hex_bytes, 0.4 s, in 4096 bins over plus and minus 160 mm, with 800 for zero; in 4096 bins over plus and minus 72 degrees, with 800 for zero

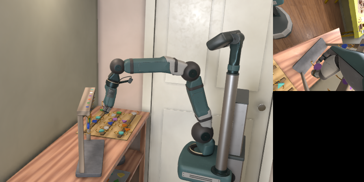R -136 545 1437, -28 77 58, -11 57 -81, 13, tips 15 27 124, 15 66 125, 7 44 69. Base. Camera 798, 1 30 96, 100 -3 0

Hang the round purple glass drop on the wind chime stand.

73B8727947ED7DC774FFF800800800800800800800800800800800800
